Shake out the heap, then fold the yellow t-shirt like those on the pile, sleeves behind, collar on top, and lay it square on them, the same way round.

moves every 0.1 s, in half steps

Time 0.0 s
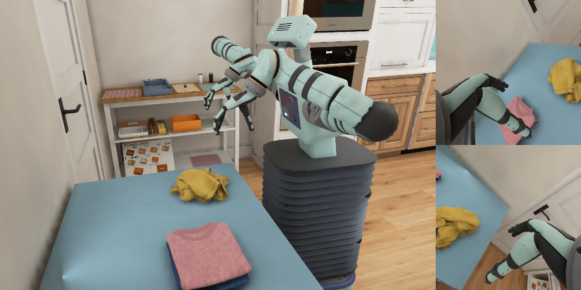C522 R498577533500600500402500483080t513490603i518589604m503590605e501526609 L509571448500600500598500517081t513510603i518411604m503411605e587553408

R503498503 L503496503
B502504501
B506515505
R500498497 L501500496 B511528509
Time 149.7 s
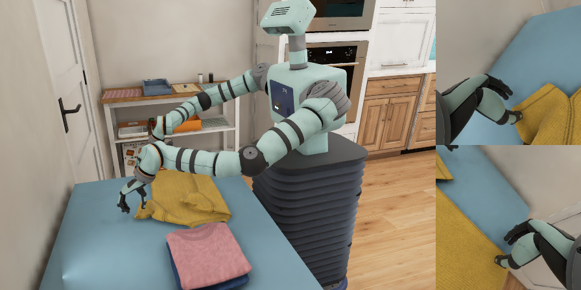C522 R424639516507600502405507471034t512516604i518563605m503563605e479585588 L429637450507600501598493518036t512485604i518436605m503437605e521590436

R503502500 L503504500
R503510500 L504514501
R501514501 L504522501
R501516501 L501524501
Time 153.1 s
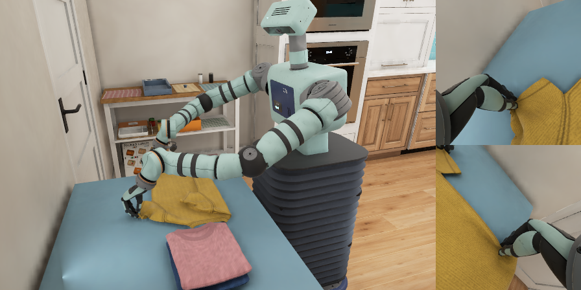C522 R428643517506600502405507470000t512532606i517542606m503541607e480587590 L429643450507600501598493518000t513464605i519455606m503462606e521591438

R504492501497500506500 L507472501499498507500t503468484
R506488503497502508500 L511462503498496510500
R508484503497500511500 L516456504498496510500
R511482503497500511500 L518454507498496510500
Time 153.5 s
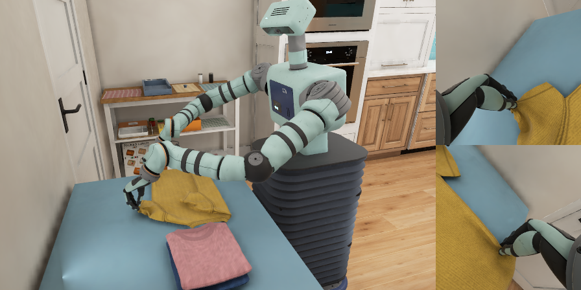C522 R428641517500600500404500471000t513533606i517542606m503540606e480588593 L430636451501600500598499520000t513463605i519455606m503462606e525592433

R511482503496500510500 L523454509497496511500
R513484504497500511500 L528454509497496511500
R514484506496500513500 L534454512498498513500
R517484506496500513500 L539456515498500513500
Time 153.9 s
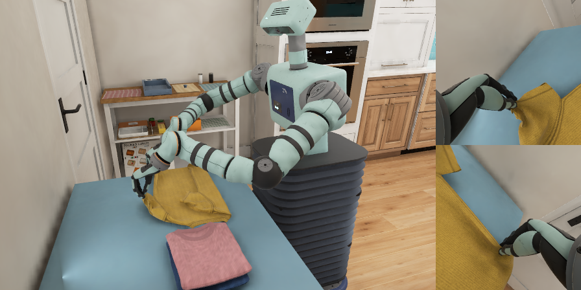C522 R430638518492600497405491471000t512533606i517542605m503540606e482589597 L436626453491600498597509523000t513463605i519455606m503462606e530594428

R520482506496500513500 L548460517497500511500
R520484506496500513500 L551464517497500511500
R520486506497500511500e504502513 L549470516497500511500
R520490506497500511500e504502513 L547476516497500511500
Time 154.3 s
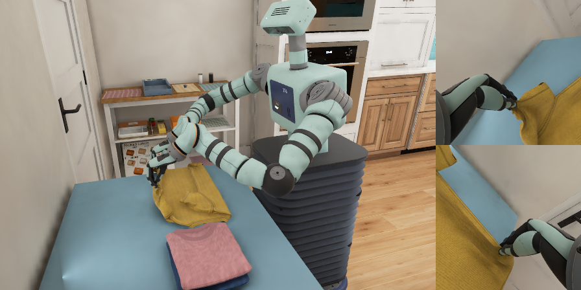C522 R434635519482598494406481471000t512533606i517542605m503540606e483590601 L446618456481598496596519522000t513462605i519455606m503462606e537598423

R520492506497500511500 L545482517497500508500
R517492506497500508500 L542486515499500507500
R517490506499500507500 L539488515499500507500
R517494506499500507500 L537490514499500507500e520506492
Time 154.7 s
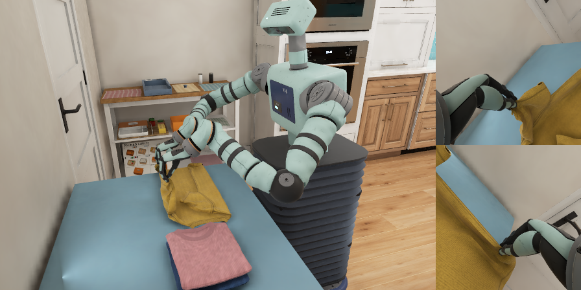C522 R438633520474596492408473472000t512533606i517542605m503540606e485591604 L456615460474596494594527522000t513463605i519456606m503462606e543601420

R514494503499500507500 L534492512497500506500
R510496502 L521494507
hold
hold
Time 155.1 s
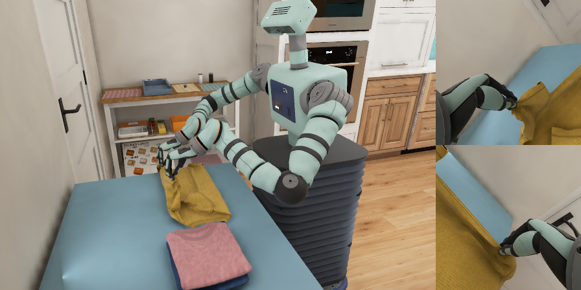C522 R439633521472596492409471472000t512533606i517542605m503540606e486592605 L459615461472596493593529522000t513463605i519456606m503462606e545602419

hold
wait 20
Li496521490
hold
hold
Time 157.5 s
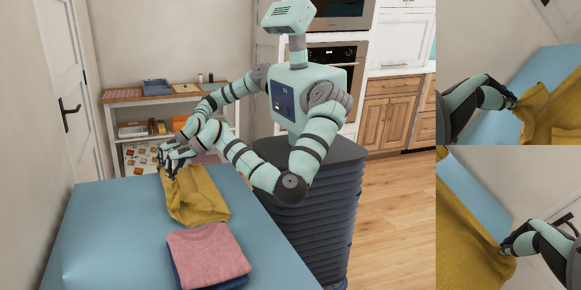C522 R439633521472596492408471472000t512533606i517542605m503540606e486592605 L459615461472596493593529522000t513462605i519455606m503462606e545602420

hold
hold
hold
Li496522489
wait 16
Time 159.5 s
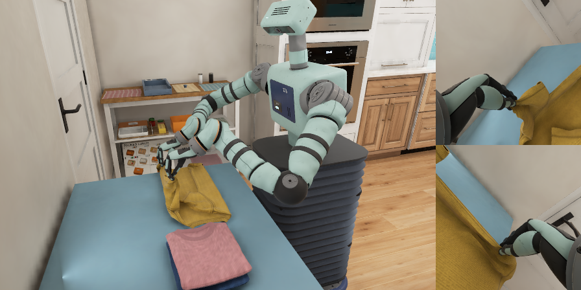C522 R439633521472596492408471472000t512533606i517542605m503540606e486592605 L459615461472596493593529522000t513460604i519454607m503462606e545602419

hold
hold
hold
R506496503497500503500 L516498504500500503500
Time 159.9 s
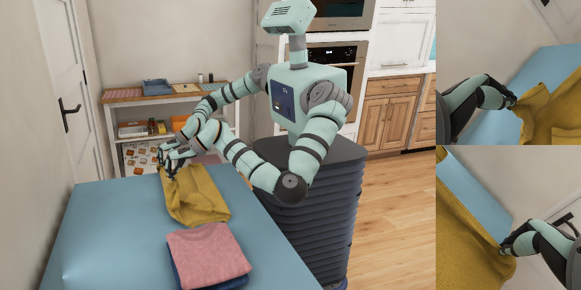C522 R439633521472596492408471472000t512533606i517542605m503540606e486592605 L459615461472596493593529522000t513459604i520454607m503461606e545602420

R511496503497500506500 L528498509500500506500
R514496503499500507500 L532498513499500507500
R516496504499500507500 L534500512499500507500
R514498506499500507500 L537502512499500507500
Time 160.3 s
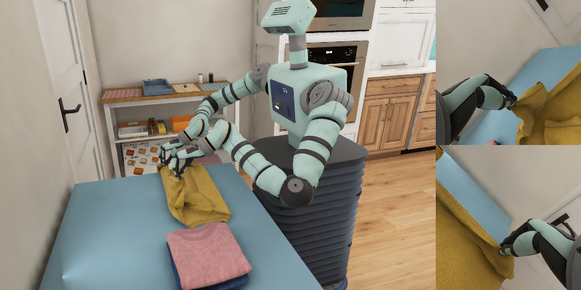C522 R441633521468594490410467472000t512533606i517542605m503540606e487594606 L466615463467594493592533522000t513459604i520454607m503461606e550605419

R516498504497500508500 L538504513497500508500
R517498506496500510500 L539506515497500508500
R517498506496500510500 L544508516497500508500e528516497
R517498506497500511500 L545514517497500511500
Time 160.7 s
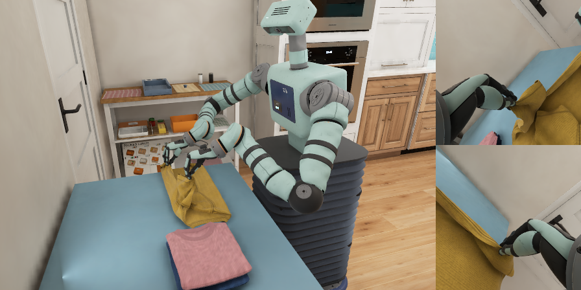C522 R444633522462592488412460473000t512533606i517542605m503540606e490597608 L474617466461592491589540521000t513459604i520454607m503461606e556609419

R520502506497500511500 L544518516497500511500
R520504506497500511500 L545524515497500511500
R518506504496500513500e510510504 L542532515497500511500
R516506504496500513500 L535534513497500511500
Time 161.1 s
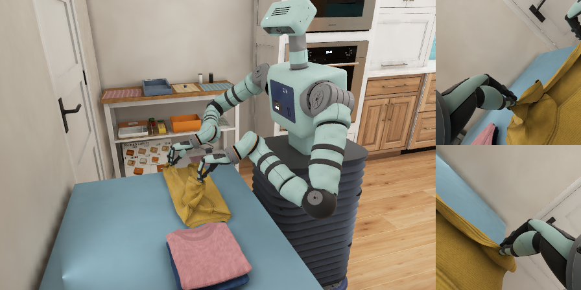C522 R448634523454587486416451474000t512533606i517542605m503540606e493600610 L483623469453588489585548520000t513459604i520454607m503461606e566613419

R510508504497500511500 L527534510497500511500
R508510503497500511500 L521534507497500511500e524502496
R508508503497500511500 L518532507497500511500
R508508503497500508500 L516532504498500510500
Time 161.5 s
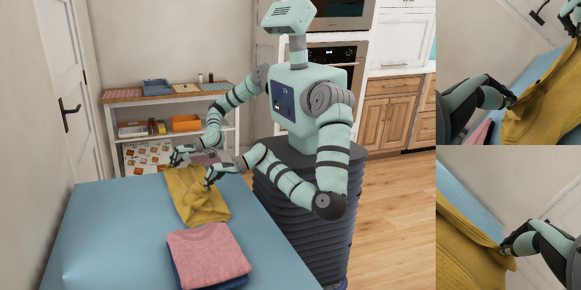C522 R450636524446583484421444476000t512533606i517542605m503540606e495602611 L488630471445583487581556519000t513459604i520453607m503461606e573615419

R507506501497500508500 L513532504499500507500
R506506500497500508500 L508530503499500507500
R504506501497500506500 L507526501499500507500
R501504501499500504500 L504514501
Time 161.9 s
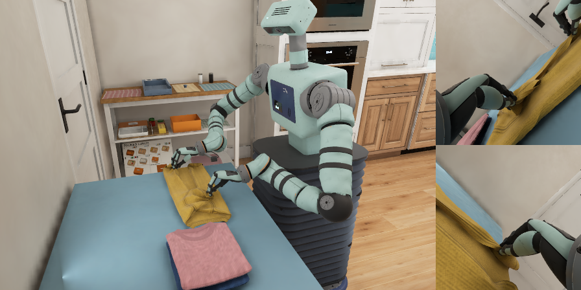C522 R451638524442579482424439477000t512533606i517542605m503540606e497604611 L490637471441579486577561518000t513459604i520454607m502461606e576616420

hold
L501498501
R503496500
hold
hold
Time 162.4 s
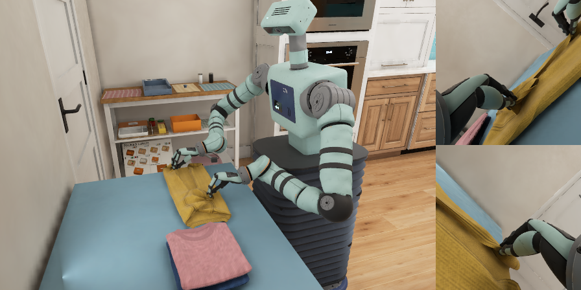C522 R451639524441579482425438477000t512533606i517542605m503540606e497605611 L490638472441579486577561518000t513459604i520454607m502461606e577616420

L494486494500500497500
L487476490501500493500e482486487
L485472487501500493500
L482472487501500493500
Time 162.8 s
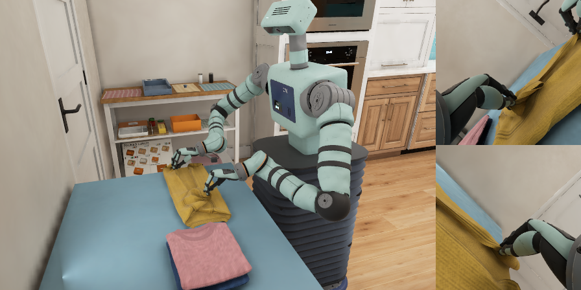C522 R451639524441579482425438477000t512533606i517542605m503540606e497605611 L487634469444582487580557519000t513458604i520453607m502461606e574614418

L482470487503500492500
L482470487502500490500
L479472487502500490500
L475472486503500492500
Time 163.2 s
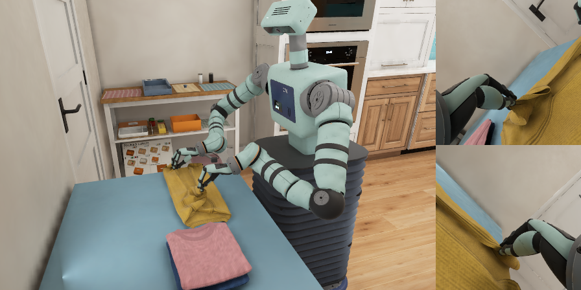C522 R451639524441579482425438477000t512533606i517542605m503540606e497605611 L483629467450586488584551519000t513458604i520452607m503461606e569612417

L472476486503500492500e468480490
L470478484502500490500
L463478483502500487500
L455480483503500486500
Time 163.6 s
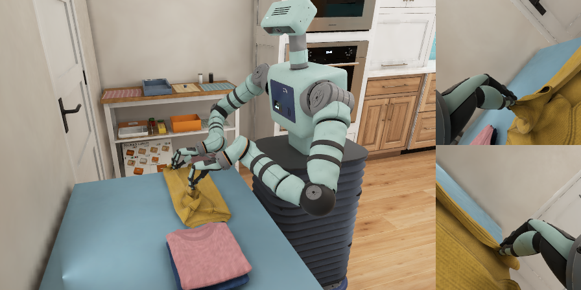C522 R451639524441579482425438477000t512533606i517542605m503540606e497605611 L474624462459591490588543520000t513458603i520454607m502461606e562607415

L446480480504500487500
L442478475504500487500e449466494
L441478477503500486500e448462495
L442482478503500486500e450466504
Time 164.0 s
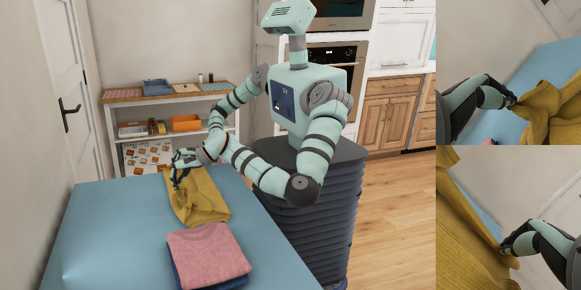C522 R450639524441579482425438477000t512533606i517542605m503540606e497605611 L461621457469595493592532521000t513458603i520454607m502461606e551601414

L449484483504500487500e456470507
L461488485504500487500
L479492490503500492500
L499496499500500497500
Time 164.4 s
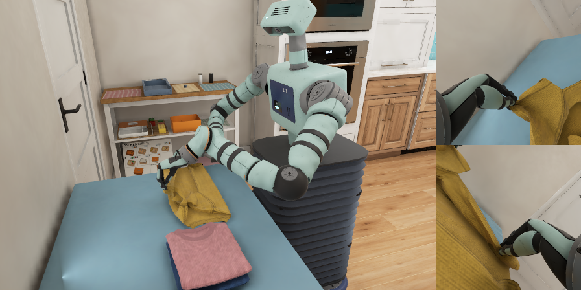C522 R451639524441579482425438477000t512533606i517542605m503540606e497605611 L454619455477597495595524522000t513458603i520454607m502461606e544596416

L525502506497500508500t503476487
L548508512496500516500
L559512515496500518500
L563514516496500518500
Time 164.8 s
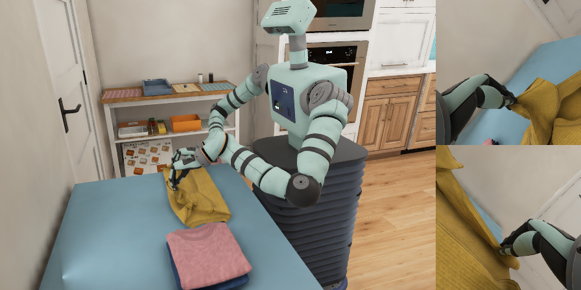C522 R451639524441579482425438477000t512533606i517542605m503540606e497605611 L464622457466594492591535521000t513456603i519458605m502461606e551600414

L558516516496500518500
L549520513496500516500e545522498
L541520513496500516500e538518499
L538520513497500514500e537520503
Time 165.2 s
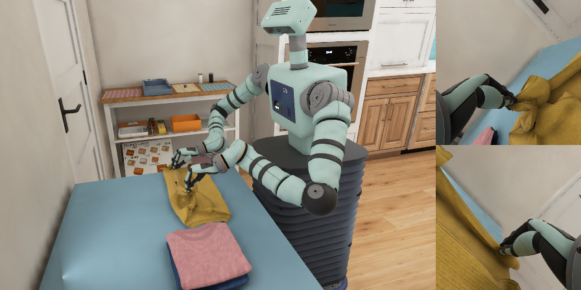C522 R451639524441579482425438477000t512533606i517542605m503540606e497605611 L474626460454588489586547520000t513455603i519458605m502461606e562606413

L535520513497500511500e534518506
L531522512497500511500e531516506
L528522512497500511500
L527522510497500511500
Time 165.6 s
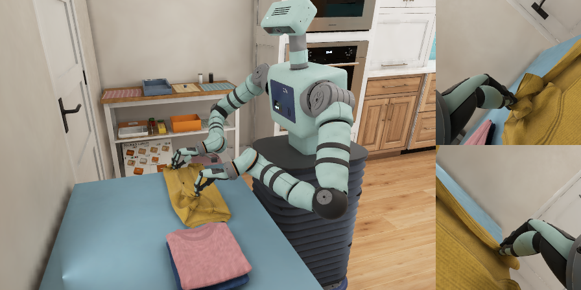C522 R451639524441579482425438477000t512533606i517542605m503540606e497605611 L480631462447584488582555519000t513455603i519458605m502461606e570610415

L523524509498500510500
L523524509497500508500
L521524510497500508500
L518522507499500507500
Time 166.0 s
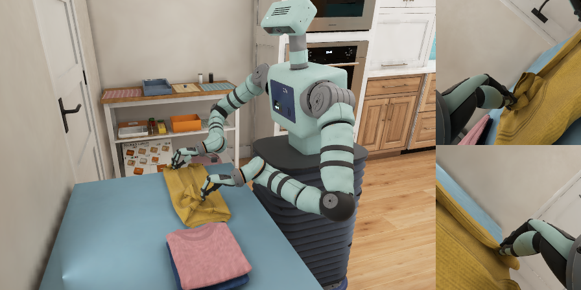C522 R451639524441579482425438477000t512533606i517542605m503540606e497605611 L484636464442580486578560518000t513455603i519458605m502461606e576613417

L511510506
L506502503
hold
hold
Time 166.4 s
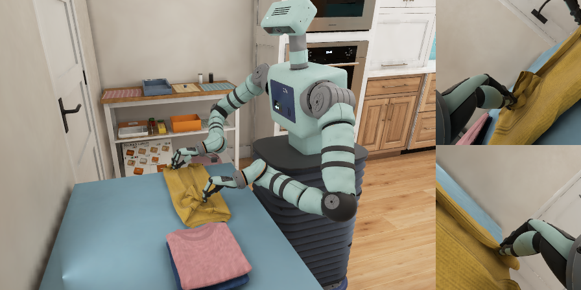C522 R451639524441579482425438477000t512533606i517542605m503540606e497605611 L485638465441579486577561518000t513455603i519458605m502461606e578614417

L504488501
L510480504e497496494
L513482507
L514488509
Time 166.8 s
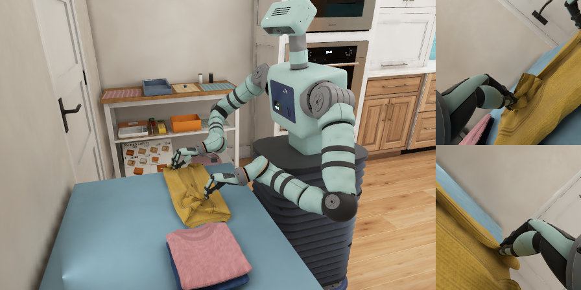C522 R451639524441579482425438477000t512533606i517542605m503540606e497605611 L487635465441579486577561518000t513455603i519458605m502461606e578614417

L515496510
L514504511
L513510510
L511512509
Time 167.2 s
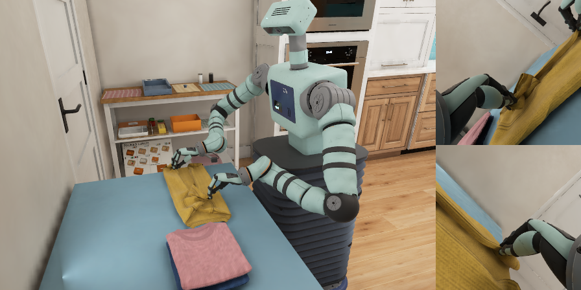C522 R451639524441579482425438477000t512533606i517542605m503540606e497605611 L490637468441579486577561518000t513455603i519458605m502461606e580615418

L507508504
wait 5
R501496501 L501496501t503479488i496518491
Rt503524490i499489495m501495496 Lt502488493i498510495m501503496
R501494501t501502498i500506500m500513501 L503494500t500510501i499495500m500490500
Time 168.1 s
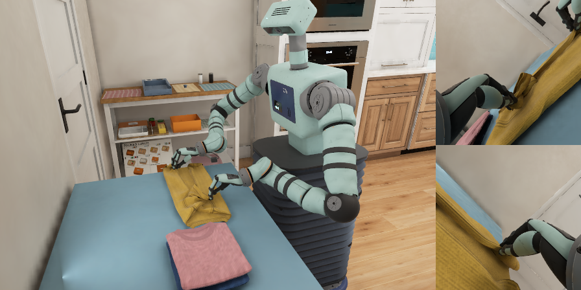C522 R451639524441579482425438477000t513533606i518542605m503540606e497605611 L490638468441579486577561518000t513455602i520458605m502461606e580616419

Rt501487499i500517501m500520499 Lt500527502i499481500m500477501
Rt501482499i500521500m501518499 L501496501t500531503m500479500
R500494500t500481499i500517499 L501496501t500531502i500486500m502484498
Rt499490499i500508499m500507499 L501494501t500513500i499492500m502492499
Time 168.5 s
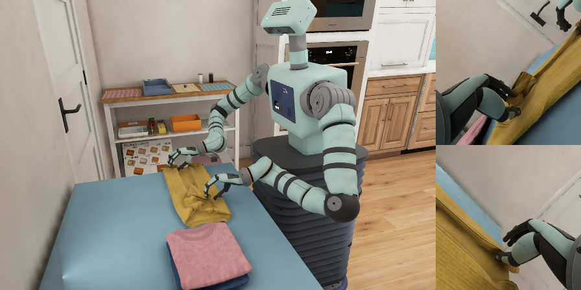C522 R450638524441579482425438477029t513519605i518561606m503560605e497605611 L490638468441579486577561518030t513482604i519441605m503439605e580616419

R504494501 L503492500t500504500m501497500
R520488506503500494500m500502500 L514488503501500493500t500499500
R532484510503500489500 L524482504503500486500
R530478510504494487500e496484516 L520476503503504483500e494488489
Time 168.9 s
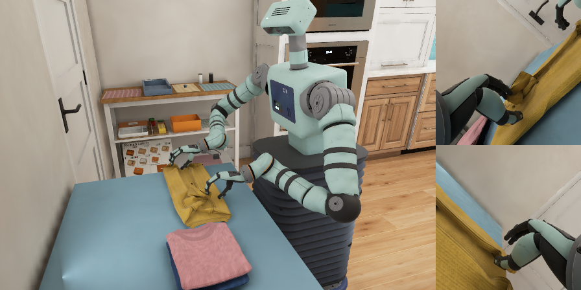C522 R454636525445581483422442476037t512515604i518564605m503564605e498605613 L493635468445583487580556519037t513485604i518436606m504436605e581616418

R521476510507488487500e484466521 L511474503503508483500e485482481
R514476511509482486500e480450528 L501472501502512482500
R508476514510476485500t500501500 L496472501502516479500
R505474517510474485500 L494470503502516482500
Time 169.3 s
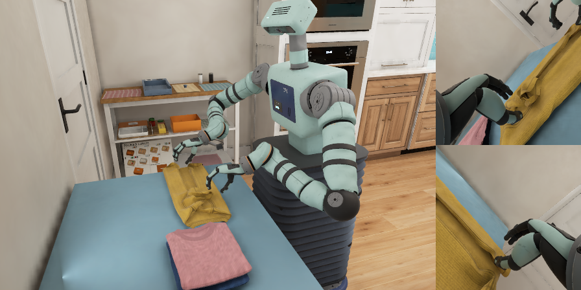C522 R458632527456588482421452462036t512515604i518564605m503564605e494594619 L494630469457590493589544512037t513485604i518436606m504436605e577610414

R505472520507474485500 L493470504502516482500
R504470521506476486500 L489470508502514484500
R503472523507480487500 L486470508500514486500
R503472525509482489500 L484470510500512486500
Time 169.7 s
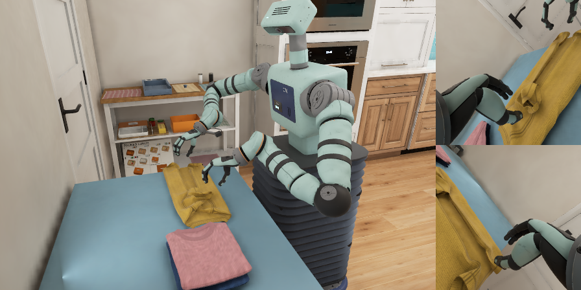C522 R459626532469593480425463445036t513515604i518564605m503564605e492579627 L492624470468595498595532501037t513485604i518436606m504436605e569605410

R503474525506482489500 L481472513503512486500
R504476524506482489500 L477474514503512486500
R505478523507480490500 L477474514502514487500
R508482520506472492500 L476474515500522489500
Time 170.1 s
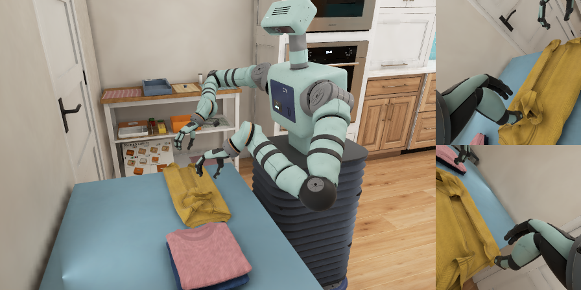C522 R460622537480596481431473433036t513515604i518564605m503564605e493566633 L487619473478598501597522492037t513485604i518436606m504436605e559599410

R511486517506466494500 L473476518496532490500
R514486517506464497500 L472476522494536491500
R514486517504464499500 L469478525497536491500
R513486516503466497500 L466480528497534491500
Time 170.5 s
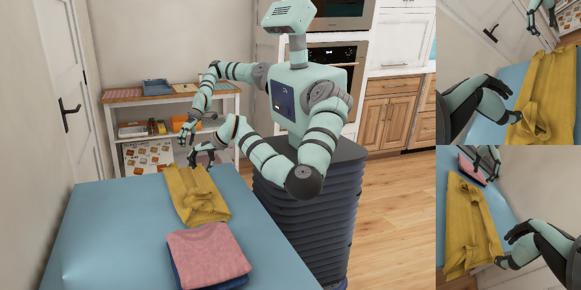C522 R463619541487597481451477416036t513515604i518564605m503564605e496555636 L481615478486599503593514467037t513485604i518436606m504436605e549591409

R514488514503466497500 L464482529496532493500
R515490513504468499500 L463482531496530493500
R517490511504472499500e490436476 L463484531497526494500e470488512
R514492511503476500500e492448480 L464484532499524496500e453484526
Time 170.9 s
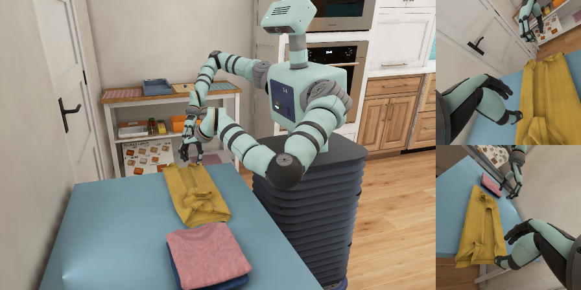C522 R465617544494598481471480406036t513515604i518564605m503564605e495542634 L472612485492600502584508446037t513485604i518436606m504436605e538586414

R514494509503478500500e500486497 L467486532497524494500
R515496507504478499500e504520510 L466490531497522494500
R514492506501478499500e504522510 L464488529499518496500
R516494504501480499500e501520510 L469490528499516496500
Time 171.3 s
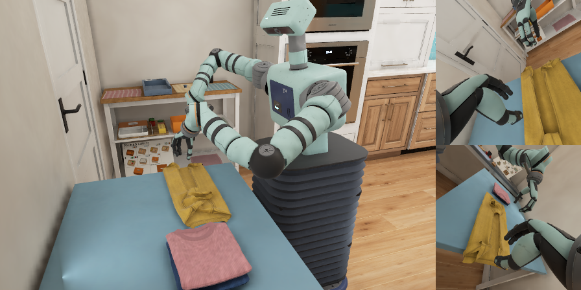C522 R468616546497598482487481403036t513515604i518564605m503564605e497542635 L464610492498600501574503432037t513485604i518436606m504436605e528582421

R516496504501482499500e500514506 L471490528499516499500
R516496504501484499500e499510504 L471492528499516499500
R514496503501486499500 L473494524499514499500
L486496514
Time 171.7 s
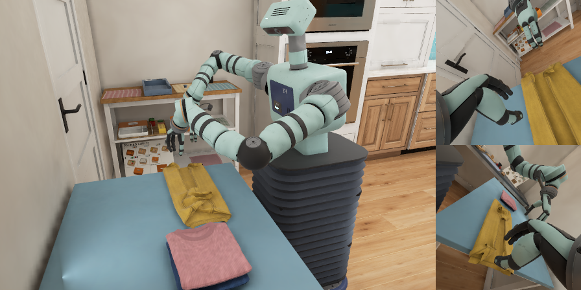C522 R471616548500598482499482402036t513515604i518564605m503564605e497544636 L457609499500600500565500424037t513485604i518436606m504436605e521580429

L497496503500502500500
hold
hold
hold
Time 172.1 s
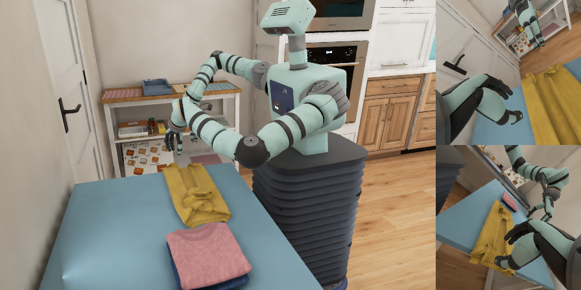C522 R471616548500598482500482402036t513515604i518564605m503564605e497544636 L456609499500600500564500423037t513485604i518436606m504436605e520580430

hold
hold
R503498497 L503498497
hold
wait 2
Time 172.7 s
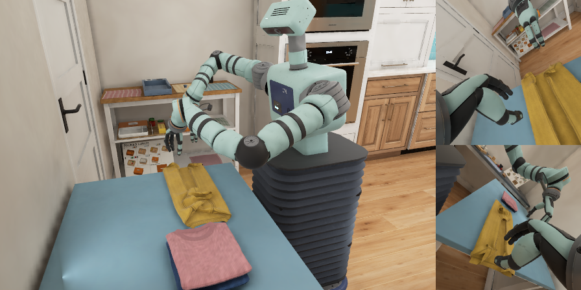C522 R471616547500598482500482402036t513515604i518564605m503564605e497544636 L456609499500600500564500423037t513485604i518436606m504436605e521580430

R506496492501498501500 L493500518
R507498485 L483504539
R506502480503498500500 L478508546501502501500
R507504479506498500500 L477510548503504503500
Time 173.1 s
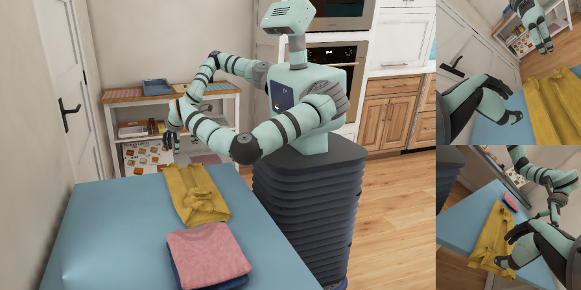C522 R472617544500599484501484401036t513515604i518564605m503564605e495544634 L452611507500600501563500423037t513485604i518436606m504436605e517580436

R509504477508496503500 L477514551504506504500
R510508476511492503500 L477518551504508504500
R507512476516490502500 L477524551507512504500
R506516477518488502500 L477530548510516507500
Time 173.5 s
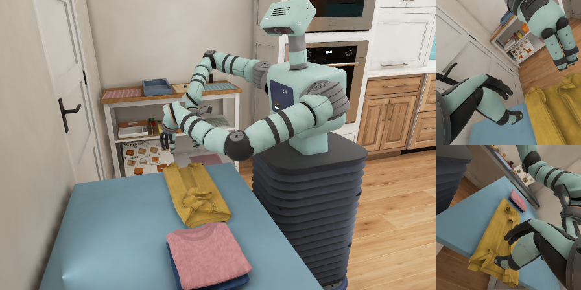C522 R473620540500600494508494400036t513515604i518564605m503564605e489543627 L446616519498600505557505418037t513485604i518436606m504436605e513583447

R507520479520486503500 L480534542511518509500
R509524480524484504500 L483538534511518509500
R509526483527482504500 L490540524514520509500
R504528487527482504500 L496540516514520509500
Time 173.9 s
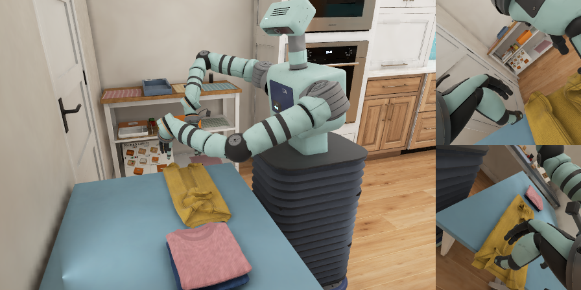C522 R474626537497599513520513403036t513515604i518564605m503564605e482542615 L442625526494599515543516411037t513485604i518436606m504436605e513589457

R504530493520486503500 L499540507510516507500
R504530496511492503500 L501538501506510506500
R504536499 L503538500
R503540500e490522482 L503540500
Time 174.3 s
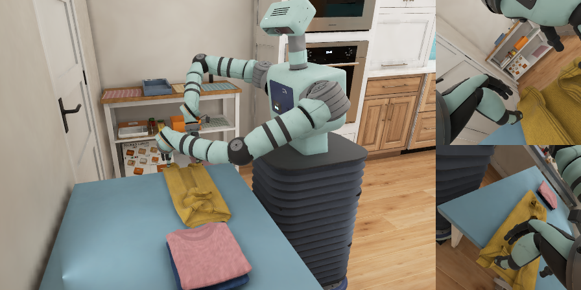C522 R474635536495598520525521405036t513515604i518564605m503564605e478545608 L442635527492598519537521409037t513485604i518436606m504436605e515593461

R503540500 L504538499
R503534500 L503532497
R504520499 L504518499
hold
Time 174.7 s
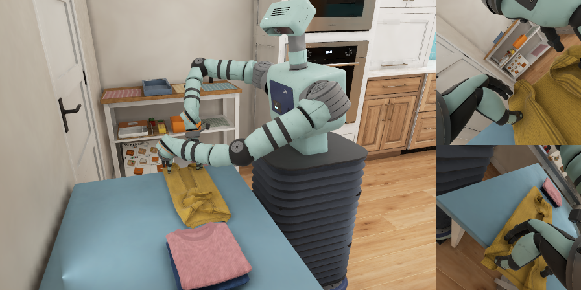C522 R474641536495598520525520405036t513515604i518564605m503564605e477549606 L442641527492598519537521409037t513485604i518436606m504436605e516596464

hold
R501498499
R501498499 L501498499
hold
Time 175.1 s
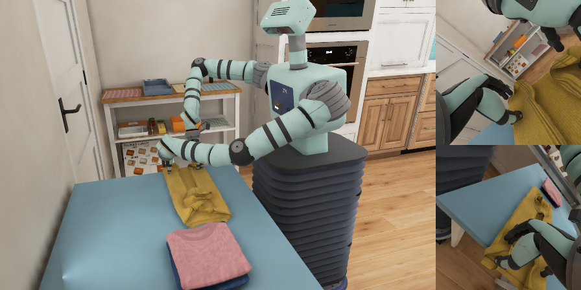C522 R474641536495598520525520405036t513515604i518564605m504563605e477549606 L442641527492598519537521409036t513485604i518436606m504436605e516595464

Lt500500501
hold
R501500499 L503500500
R501504499 L503504500
hold
Ri500501501
